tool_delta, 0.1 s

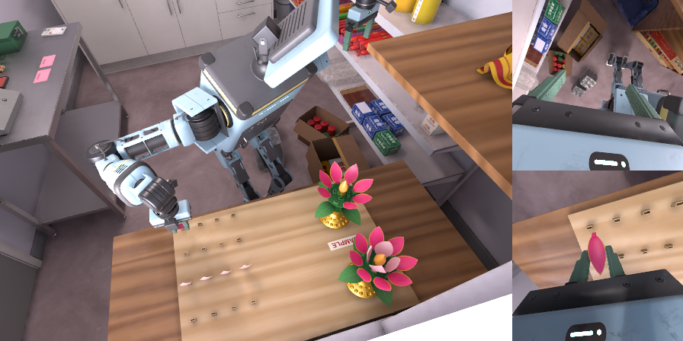R -301 800 369, 0 100 0, 97 0 23, 30. L 331 549 974, 0 100 0, -76 0 -65, 110. Base. Camera 890, -6 81 59, 100 7 0

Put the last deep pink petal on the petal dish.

R490536470500499508497 L500500500
